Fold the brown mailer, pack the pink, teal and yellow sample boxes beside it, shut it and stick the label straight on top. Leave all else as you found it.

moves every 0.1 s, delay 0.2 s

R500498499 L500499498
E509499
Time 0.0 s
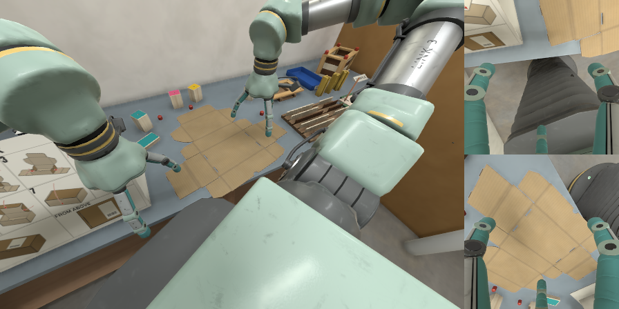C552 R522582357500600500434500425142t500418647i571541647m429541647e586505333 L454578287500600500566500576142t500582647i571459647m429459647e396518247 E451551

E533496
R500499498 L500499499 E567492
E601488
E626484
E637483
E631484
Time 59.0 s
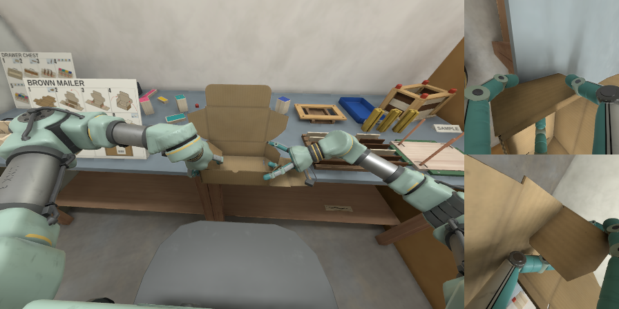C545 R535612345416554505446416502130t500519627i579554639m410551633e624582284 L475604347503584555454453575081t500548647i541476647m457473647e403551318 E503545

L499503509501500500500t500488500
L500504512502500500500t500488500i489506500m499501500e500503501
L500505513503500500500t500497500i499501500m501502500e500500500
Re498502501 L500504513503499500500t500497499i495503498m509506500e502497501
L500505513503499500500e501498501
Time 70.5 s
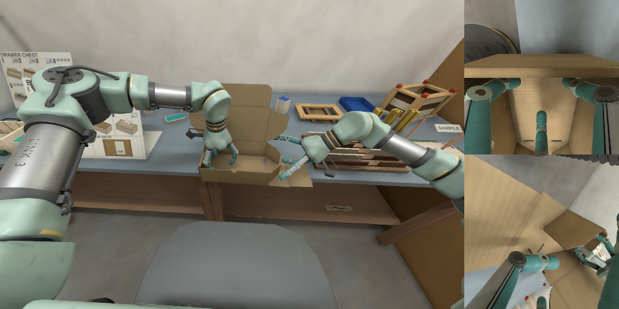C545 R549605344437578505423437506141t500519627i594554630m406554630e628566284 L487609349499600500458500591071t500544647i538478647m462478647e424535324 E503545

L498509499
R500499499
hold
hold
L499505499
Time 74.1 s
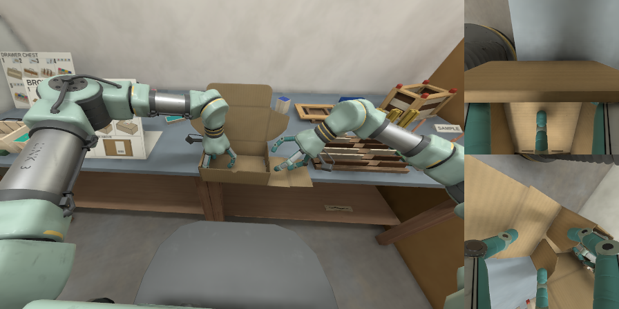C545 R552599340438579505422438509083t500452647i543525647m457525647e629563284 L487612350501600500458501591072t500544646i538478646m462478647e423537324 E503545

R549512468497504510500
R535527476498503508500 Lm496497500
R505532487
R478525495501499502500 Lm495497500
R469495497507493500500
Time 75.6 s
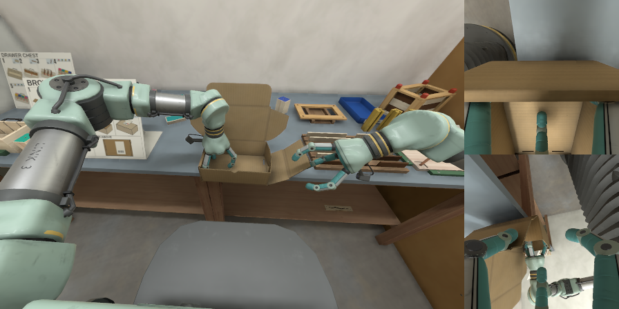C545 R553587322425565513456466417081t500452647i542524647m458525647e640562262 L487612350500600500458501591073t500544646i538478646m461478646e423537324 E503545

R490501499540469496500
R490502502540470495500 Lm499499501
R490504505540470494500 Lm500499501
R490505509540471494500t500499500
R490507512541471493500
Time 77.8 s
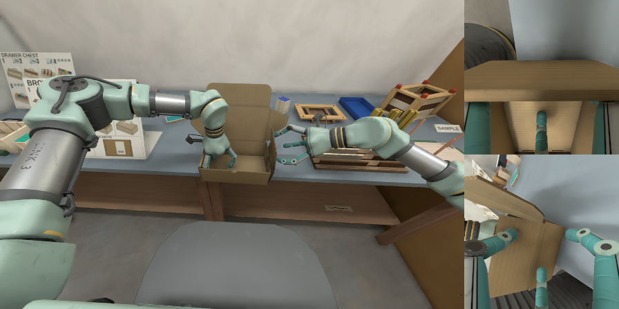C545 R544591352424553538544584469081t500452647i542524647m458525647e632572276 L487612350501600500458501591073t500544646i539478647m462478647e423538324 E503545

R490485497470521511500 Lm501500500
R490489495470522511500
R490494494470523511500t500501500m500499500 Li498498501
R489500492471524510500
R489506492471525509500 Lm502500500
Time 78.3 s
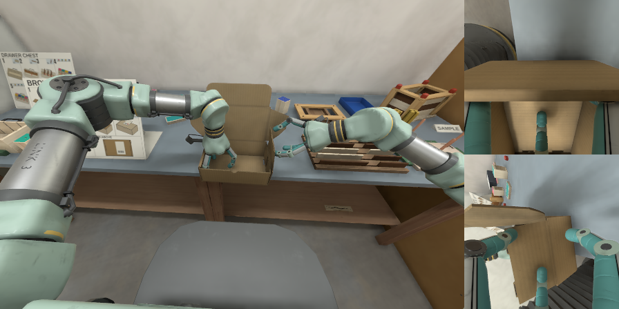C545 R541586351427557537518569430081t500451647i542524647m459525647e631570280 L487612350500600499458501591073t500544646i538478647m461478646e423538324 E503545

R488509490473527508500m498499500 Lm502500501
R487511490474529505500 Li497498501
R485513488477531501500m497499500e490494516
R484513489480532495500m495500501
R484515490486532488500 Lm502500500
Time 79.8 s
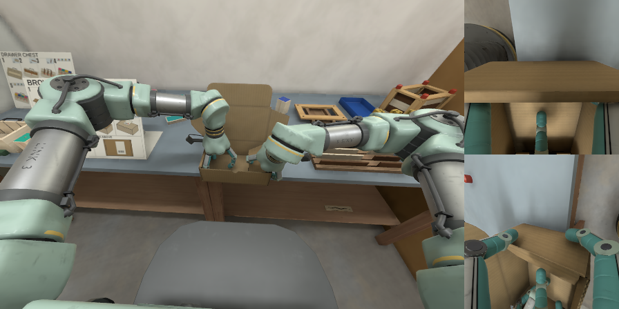C545 R532603344504584554444547431083t500452647i542524647m455526647e600548311 L487612350500600499458501591072t500544646i538478647m462478647e424537324 E503545

Rm505497500
Rm505496500
R501499501t500504500i496498500m500498500
R501501504501501500500t500512500i490494500m499498500 Li499498501m503501501
R501502508502501500500t500512500i490494500 Lt500499500
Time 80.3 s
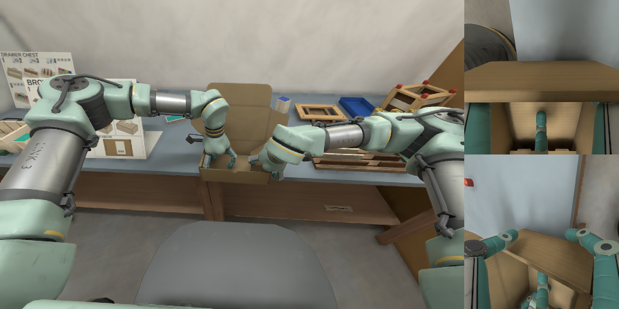C545 R533604345504584554445547431082t500453647i541524647m456528647e600547311 L487612350500600499458501591072t500544646i538478647m462478646e424537324 E503545

R501504511t500512500i489494500
R501504513502500499500t500510500i490494500m500499500e498499501
R501505513503500499500t500504499i494496498m509494500e498495501 Lm502501500
R500504512i497498498e498494501
R500504512503500499500t500504498i494497497m513492499 Lm501501500
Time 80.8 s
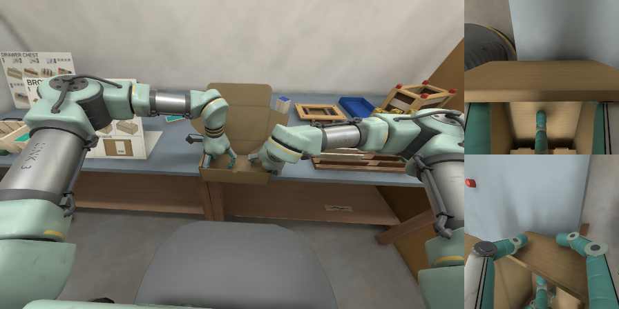C545 R533605349505583556445549433060t500470647i527515647m454527646e600547311 L487612350501600500458501591071t500544647i538478647m463478647e423537324 E503545

R501504512t500505499i495498499
R501504513503500500500
R501505513503501500500t500503500i497498500m506495500
R501505512t500503500m506496500 Lm501501500
R501504512502500499500t500503500i497498500m505496500e497501502
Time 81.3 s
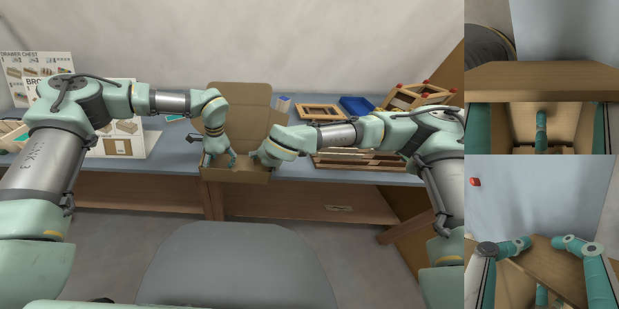C545 R534607355505580559445552435045t500474645i521513644m465521646e599547311 L487611350500600499458501591071t500544647i538478647m463478647e423537324 E503545

R501503508t500503500i497498500m505496500e499499501
R500501504501500500500t500504499i496498499m505496499e498498501 Lm500501500
R500500501t500505499i495497499m507495499 Li500498500
Rt500506499i494497498m507495498
Rt500506499i493496498m508494498 Li500498501
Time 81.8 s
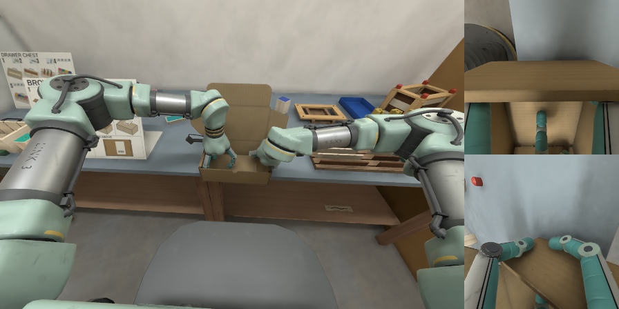C545 R534609358505579561445553436035t500479645i518510644m470519645e599548312 L487612350500600499458501591071t500543646i538478646m462478646e423537324 E503545

Rt500507498i492496497m509493498 Lt500501500m500501501
Rt500507498i491496497m509492498
Rt500507497i491497496m508493497
Rt500509497i489496496m510492496
Rt500510496i489495495m512491495 Lm499501501
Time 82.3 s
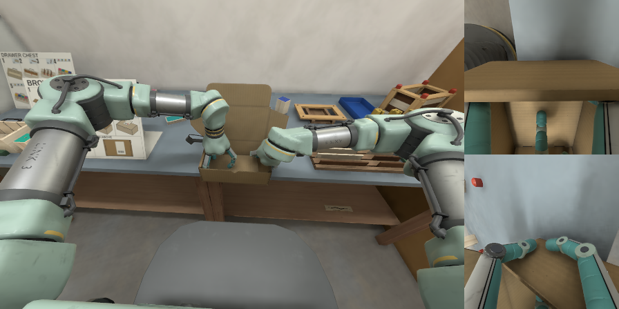C545 R534609358505579561445553436025t500484645i514507644m474516645e599548312 L487612350500600500458501591071t500544646i538478646m463478646e423537324 E503545

Rt500510496i488495495m513490495
Rt500511495i487494493m515489494 Li500498501
Rt500512494i486495493m516488493
Rt500513494i485495493m517488493 Lm498500501
Rt500514494i484493491m518488492
Rt500515493i484492490m519488491
Rt500516492i483492489m521487490
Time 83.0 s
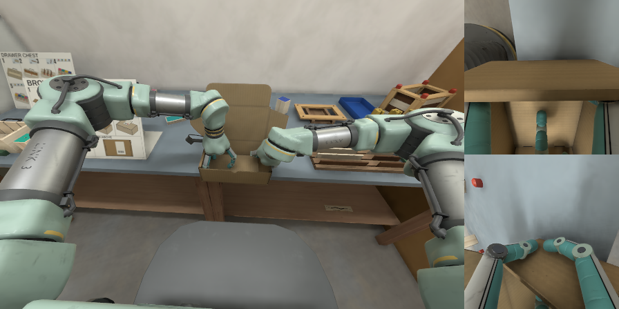C545 R534609358505579561444553436021t500485645i511504643m475515645e599548312 L487612350500600500458501591071t500544646i538478646m463478647e423538324 E503545

Rt500517491i483494490m522485489
Rt500517491i483495490m523484488 Lm497500501
hold
Rt500519490i481494489m523483487
Rt500519489i480494488
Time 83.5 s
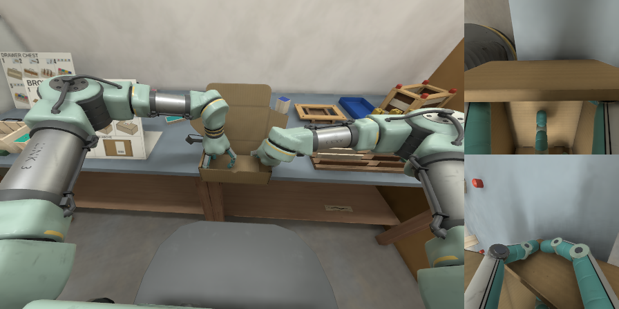C545 R534609358505579561444553436016t500487644i509501642m479514645e599548311 L487612350500600500458501591071t500544646i538478646m463478647e423538324 E503545

Rt500519489i480493487m519486488
Rt500517490i479490485m517489490 Lm496499501
Rt500518489m518488488
Rt500519488i478489483m520488487 Lm496498501
Rt500520487i477488481m521487485 Li499500501
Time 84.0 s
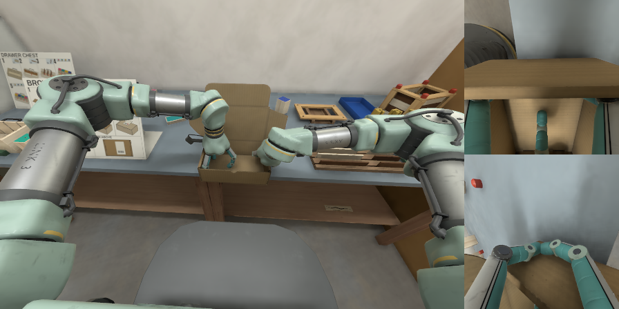C545 R534609358505579561444553436004t500492643i505502641m486508642e599548311 L487612350500600500458501591072t500544646i539477646m463479647e423537324 E503545

R498499499501500500500t500521486i476488480m522486484 Lm496497500
R498503499502500500500t500519488i478489483m520487487 Li498500501m496498500
R498508499t500516491i481491487m516490490
R498512498502499500500t500513493i484492490m513492493e496501502 Lm498498501
R498516499502499499500t500512493i486494492m511493494e494496503
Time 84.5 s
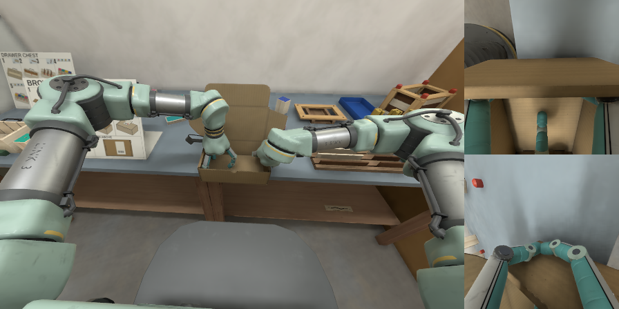C545 R534610358505578563444554437003t500492644i505501641m486507642e599549312 L487612350500600499458501591073t500544646i538478646m460478646e423538325 E503545

R498519499502500499500t500512494i488495493m510495495e489490505
R499521499t500512494i488496494e489492505 Lm500497501
Rt500512494i489497494m509497496e492497504
Rt500512494i489498495
Rm508498497 Lm501497501
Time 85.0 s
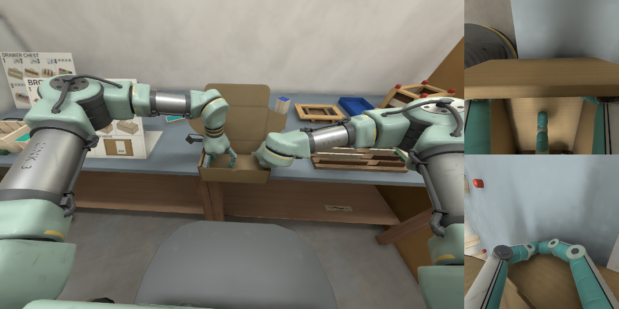C545 R534611359506577564444555439005t500490645i505499641m486505642e596542314 L487612351500600500458500591073t500544646i538478647m460478647e423538325 E503545

Rt500512494i490499495
hold
Rm508499498 Li499500501m502499500
R500515500t500507497i494499498m505500499
R500509500501498499500t500501500i499500500m501500500
R500503501499498499500t500499500i501501500m499501500 Lm502500500
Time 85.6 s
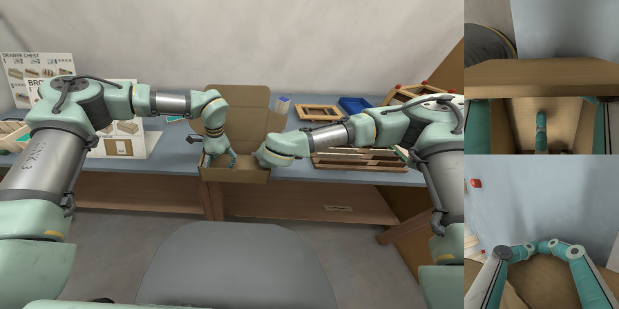C545 R534611359506577563444555438005t500489645i506498642m485505642e595542314 L487612351500600500458500591074t500544646i538478647m460477647e423538325 E503545

R501497501499499499500t500498499i502502499m498502500 Lm503500500
R500487498497499500500t500497499i503503499m497502500 Li498500501
R499472489491500501500t500491500i508506501m494505501 Lm503501500
R498459480483500502500t500480501i518514504m484512504
R497454475476500502500t500475501i524518505m478516504 Li497501501m503502500
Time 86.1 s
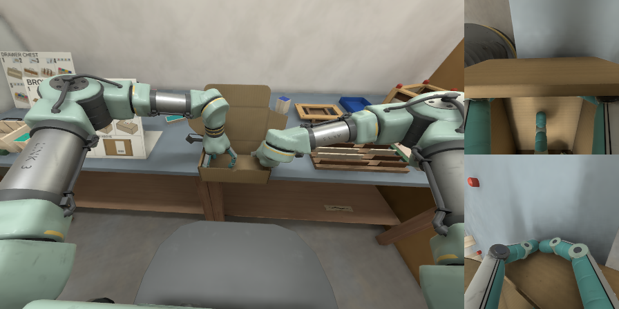C545 R534606356505583556444549433019t500482645i512502642m480508642e596539312 L487612350500600499458501591074t500544646i539477647m461476647e423537324 E503545

R497455476471499502500t500478500i522516503m479514503
R496459479468499503500t500487500i515511501m488508501 Lm503502500
R496466484470500503500m497503500
R496479489480500503500m502500500 Lm503502500
R497490495m503499500
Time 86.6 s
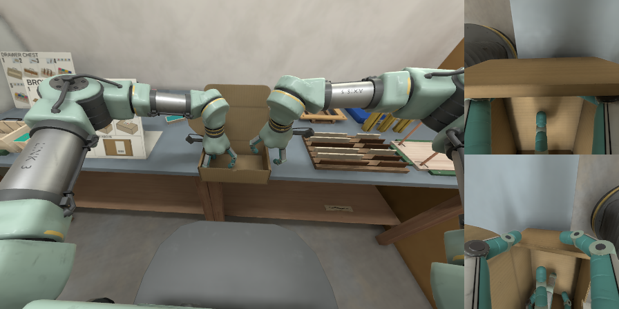C545 R533591347503598522443519420072t500456646i536521646m459523646e596527309 L487612350500600499458501591073t500544646i538478647m461477647e423537324 E503545

Lm503503500
Lm504503500
hold
R495501500497499500500
R485506503491498500500 Li497501500
R478511504487497500500
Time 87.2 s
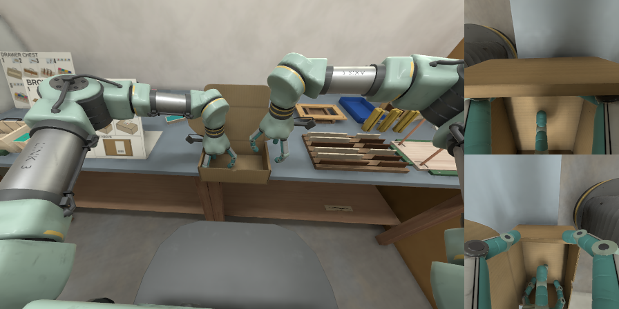C545 R532589345501599513443511418072t500456646i538522646m462522646e595526309 L487612350500600499458501591072t500544646i538478647m463478646e423537324 E503545

R481516504490497500500 Lm502501500
R490518502
R498519500 Lm501501501
R500518499i500501501
R501518500i500501502
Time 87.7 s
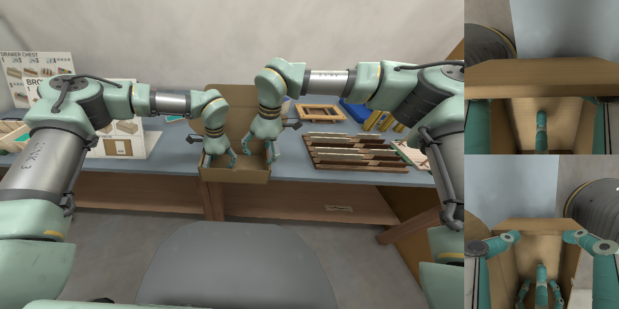C545 R526593347501600501446501416072t500456646i538521645m462522646e588529314 L487612350500600500458501591071t500544646i538478646m463479646e423537324 E503545

Rt500501501i500502503 Li497500501
Ri498501503m503498500 Lm501500500
R502517500t500506500i493498502m508496499
Rt500509499i488494500m512493498 Lm501499500
R502511500t500509499 L501503501t500506500i504496501m495496500
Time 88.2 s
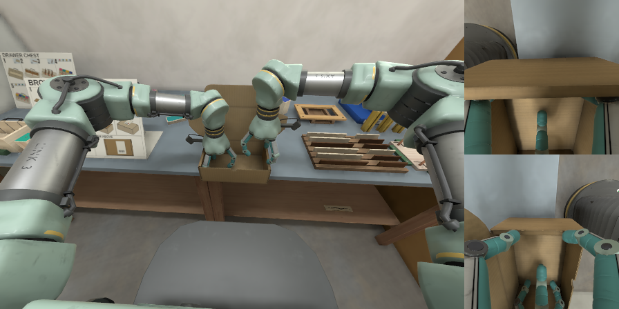C545 R526594347503600502446503416070t500456646i538521644m464521646e587529315 L487612350501600500458501591071t500544646i538479646m462479647e423538325 E503545

R502495500t500506500i492497502m502499500 L505498501t500515500i513490501m486490500
R507480499501497506500t500500501i499500502m492504501 L511494499501504500500t500519500i521486500m478486499
R522471495506489515500t500496501i505503502m489506502 L518494496501512500500i523485499m477486498
R538466490512482524500m491505501 L524494493501520500500i519488498m489494499
R550469486515477529500e592522447 L528495492501526500500i504499499m500501500
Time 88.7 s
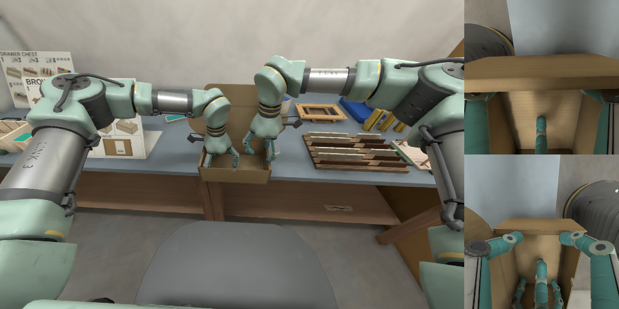C545 R528589346497600502449501414065t500458646i535520646m466519646e592527310 L490611349500600499462501593112t500562647i555467647m444467646e426536324 E503545

R553472487516475531500e587531440 L530497492500528500500i497503500m505503501
R552474489516474531500 L528499493500528500500i494505500m504503501
R550475491515474530500 L523501494500524500500
R549475492515475530500 L514506495500516500500m501501500
R542475498511480528500 L506508497
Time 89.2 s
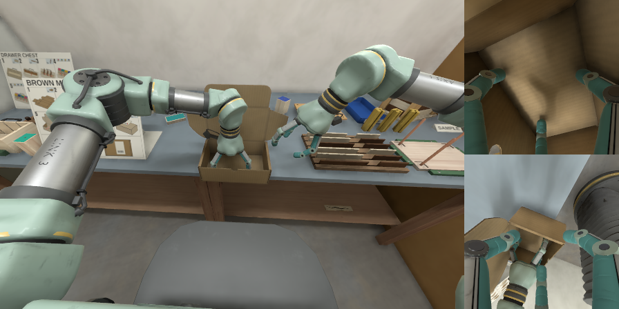C545 R547578342452586514482506402073t500455647i539522646m462522646e626540286 L501611347500600500500500600114t500564646i556467646m444468647e435535326 E503545

R525476513499493525500
R506476529486505521500 L499503499
R494477539477513518500
R491477542474516517500
R491478542473516517500 Li499501501
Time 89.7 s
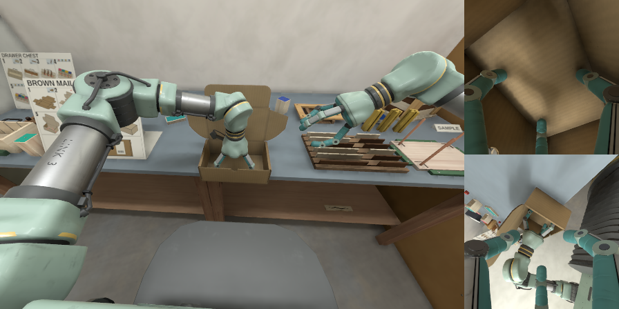C545 R557567349423563507489498401073t500455647i539522646m461522646e630547282 L503612346500600500507500600112t500564646i556468646m445468646e437536327 E503545

R492478541473516518500
R491477541474516518500
R492480535477514515500
R494486523485510510500
Lm499500501
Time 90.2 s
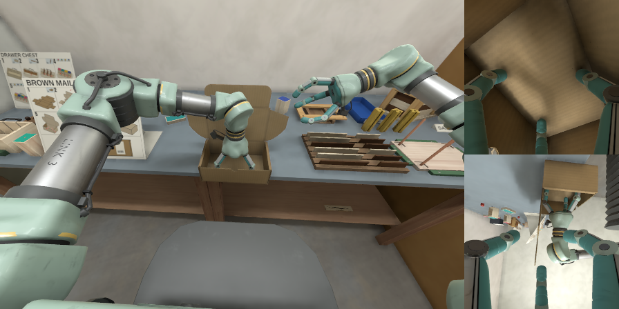C545 R553556367410543505472453416073t500455647i539522646m461522646e619547295 L503612346500600499507501600112t500564646i556467646m445468646e438536326 E503545

hold
Lt500500501
hold
Li499502501
Lt500499500m499499500
R498499498 Li498502501
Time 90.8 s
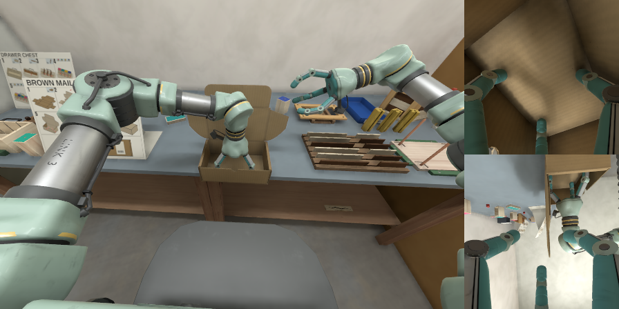C545 R553556369409541507471449419073t500455647i539522646m461522646e618547297 L503612346500600499507500600112t500564647i556468647m445468647e437536326 E503545

hold
R498499498
hold
Li498502500
Lt500500499m498499500
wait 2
B501499500
B501497500
Lt500500501 B502496500
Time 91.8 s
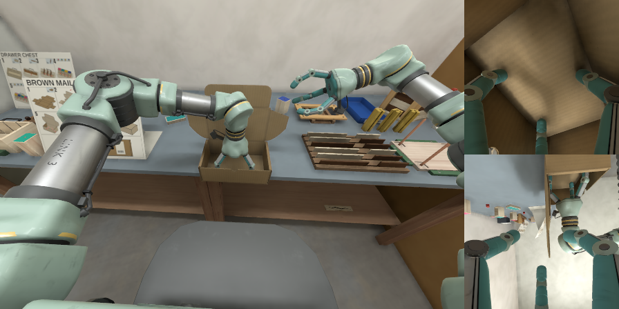C545 R553556369409541507471449419073t500455647i539522646m461522646e618547297 L503612346500600499507501600112t500564646i555468646m445468647e438536327 E503545

B503495500
B503494500
Li497502501m498501500 B503493500
B504492500
Lm499502500 B505491500
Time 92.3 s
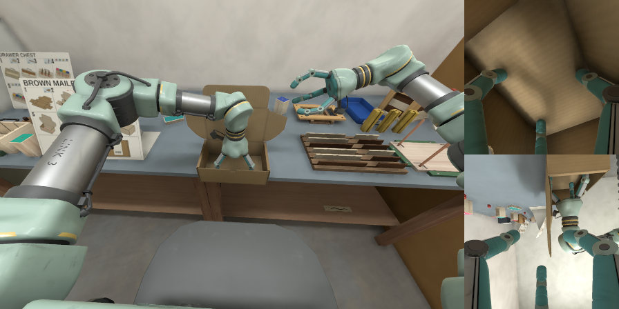C545 R553556369409541507471449419073t500455647i539522646m461522646e618547297 L503612346500600500507500600114t500564647i556468646m443467647e437536326 E503545

Lm500502500 B505491500
Li496501501 B505491500
B505491500
Lt500500499m501501500 B505490500
Li495501500 B505490500
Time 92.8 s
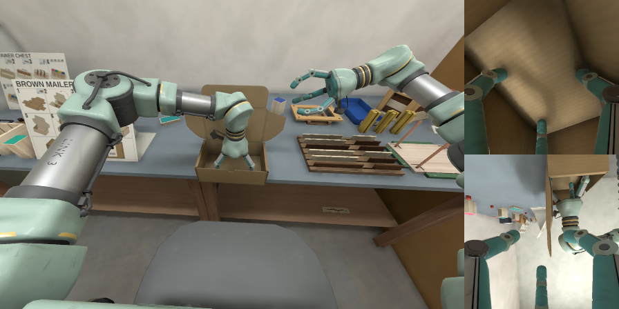C545 R553556369409541507471449419073t500455647i539522646m461522646e618547297 L503612346500600500507500600113t500564647i557469647m443468646e438536327 E503545

B505490500
Li495500501 B504491500
Lm500500501 B504491500
Lt500501500 B504492500
Lm500500501 B504493500
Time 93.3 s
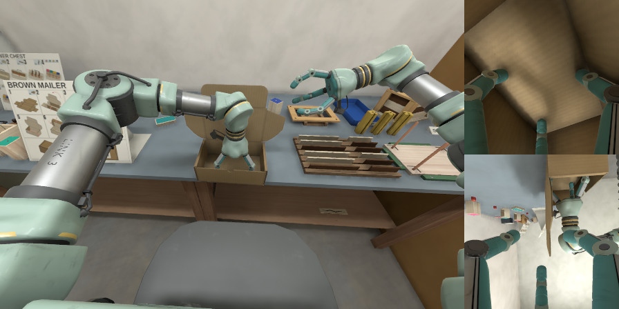C545 R553556369409541507471449419073t500455647i539522646m461522646e618547297 L503612346500600499507501600111t500563646i556469647m445468646e437536326 E503545

B503494500
B503495500
B502496501
B502497500
Lt500501500i496500500
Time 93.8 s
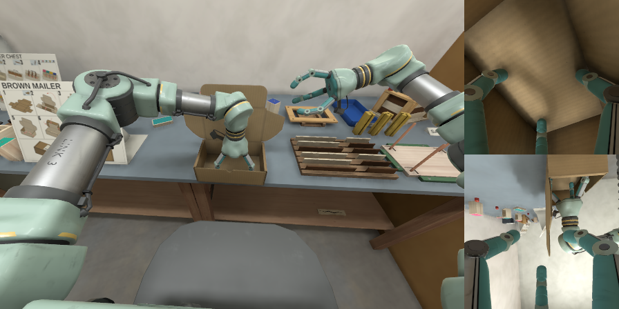C545 R553556369409541507471449419073t500455647i539522646m461522646e618547297 L503612346500600499507501600112t500564646i556468647m445468647e437536326 E503545

B500499500
hold
Lt500501501i496500501 B501498500
B502496500
Li497500501m499500500 B503495500
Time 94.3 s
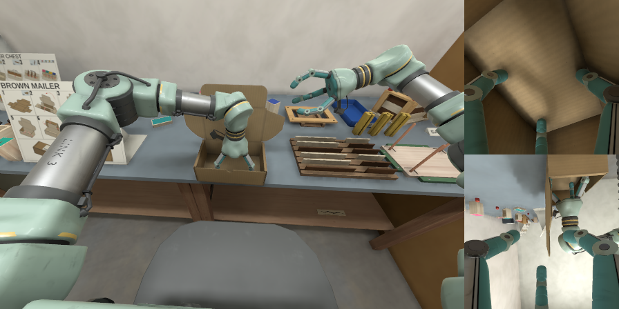C545 R553556369409541507471449419073t500455647i539522646m461522646e618547297 L503612346500600499507501600112t500565647i555468646m445468647e438536327 E503545

B503494500
Lm498501500 B504493500
Lt500500499 B504492500
B504492500
B504491500
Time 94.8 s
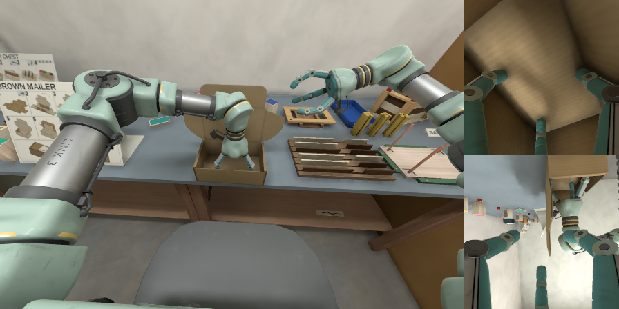C545 R553556369409541507471449419073t500455647i539522646m461522646e618547297 L503612346500600499507501600112t500564647i555467647m446468647e437536326 E503545

Lm497501500 B505490500
B505490500
Li497501501 B505491500
B505491500
Lm497500500 B505491500
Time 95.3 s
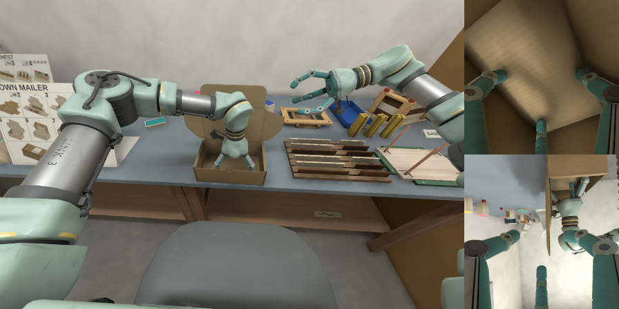C545 R553556369409541507471449419073t500455647i539522646m461522646e617547297 L503612346500600499507501600111t500564647i555468647m445468647e437536326 E503545

Li497501500m497500500 B504491501
B504492500
B503493500
Lt500501500m499500500 B503495500
B502496500
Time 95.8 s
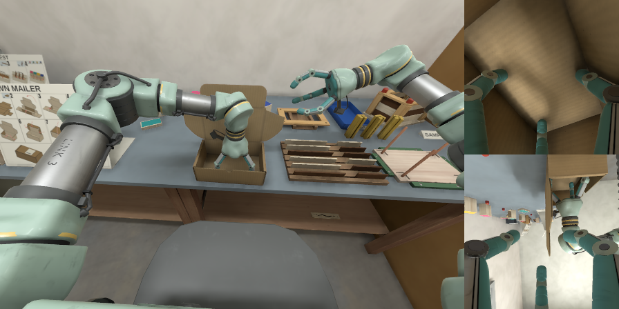C545 R553556369409541507471449419073t500455647i539522646m461522646e618547297 L503612346500600499507501600113t500564646i555468646m443468646e437536326 E503545

Lm501500500 B502497500
hold
hold
Lm501500501 B501498500
Li497500501m502500501 B502495500
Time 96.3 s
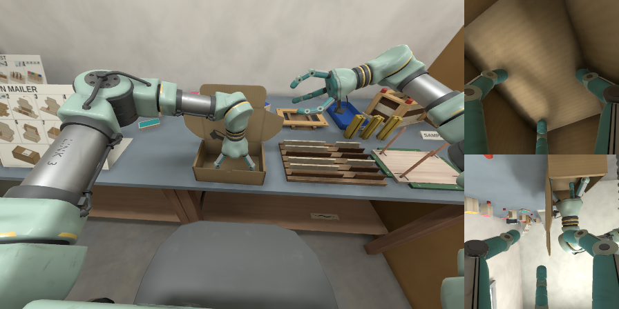C545 R553556369409541507471449419073t500455647i539522646m461522646e618547297 L503612346500600500507500600113t500564647i555468646m443468646e437536326 E503545

B504493500
Lm502501501 B504492500
Li496500501 B504492500
B503493500
B503495500
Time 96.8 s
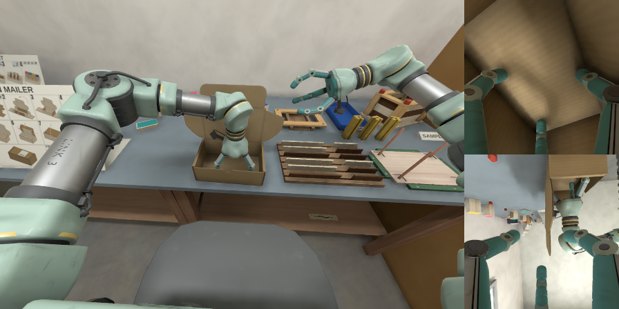C545 R553556369409541507471449419073t500455647i539522646m461522646e618547297 L503612346500600499507501600113t500564647i556468646m444467647e437536326 E503545

hold
Lm500502500
hold
hold
hold
